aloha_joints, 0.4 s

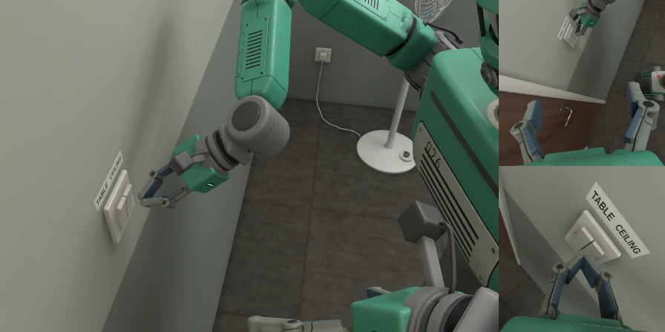R joints 125 16 64 106 60 66 75, 605 -45 1253, 83 3 -56, 27 -90 35, 0. L joints 151 67 70 109 130 69 -35, 434 292 1446, 44 -59 -68, -90 -27 -34, 116. Torso joints 437. Camera 531 508 1867, -11 -70 -71, -99 16 0
[2.633, 1.163, 1.219, 1.903, 2.276, 1.205, -0.602, 1.00, 2.179, 0.271, 1.125, 1.844, 1.039, 1.157, 1.305, 0.00, 0.437]

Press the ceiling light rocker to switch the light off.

[2.630, 1.162, 1.218, 1.900, 2.276, 1.205, -0.605, 1.00, 2.165, 0.280, 1.114, 1.790, 1.041, 1.121, 1.258, 0.00, 0.437]
